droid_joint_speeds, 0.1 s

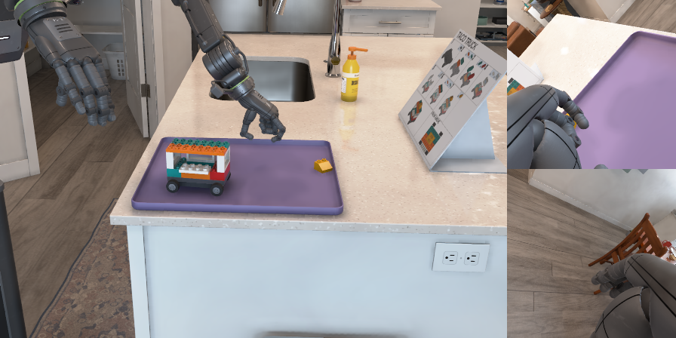R joints 120 29 -118 101 -103 61 -103, 576 -81 339, 0 0 -100, 100 0 0, 81, tips 13 -10 103, 18 89 104, 3 90 105, -11 90 102, -24 88 86. L joints 71 90 -107 108 32 -41 82, 419 486 89, -1 -1 -100, -88 -47 1, 25, tips 13 -13 91, 14 -66 92, 5 -36 63, -8 -34 56, -18 -33 50. Torso joints 908. Base. Camera 1247 -535 588, -59 70 -40, 76 64 1

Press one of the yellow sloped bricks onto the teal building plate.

[0.00, 0.00, 0.00, 0.00, 0.00, 0.00, 0.00, 0.00, 0.000, 0.000, 0.000, 0.000, 0.000, 0.000, 0.000, 0.000, 0.000, 0.000, 0.000, 0.000, 0.000, 0.000, 0.000, 0.41, -0.56, -0.48, -1.02, 0.49, -0.09, 0.41, 0.69, 0.000, 0.000, 0.000, 0.000, 0.000, 0.000, 0.000, 0.000, 0.000, 0.000, 0.000, 0.000, 0.000, 0.000, 0.000, -0.002, 0.000, 0.000, 0.00]
